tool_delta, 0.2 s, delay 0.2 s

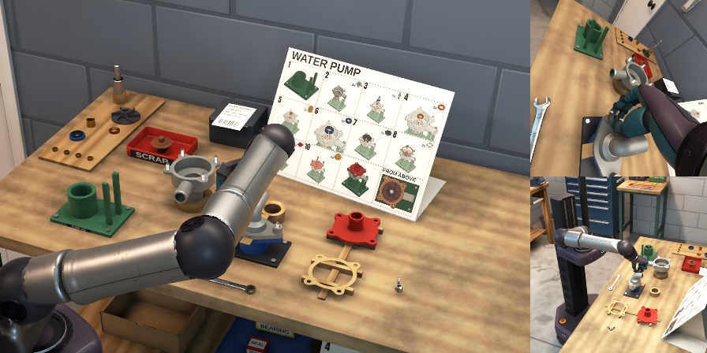R -51 1092 1515, -1 100 0, -63 0 77, 5, tips 16 35 124, 25 55 126, 6 53 125, -10 43 58, -22 41 53. Base. Camera 1187, 1 56 83, 100 -2 0

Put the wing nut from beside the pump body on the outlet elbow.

R499500501500500500508t500495500i499505501m500504500r500500500l500501499 B500500500
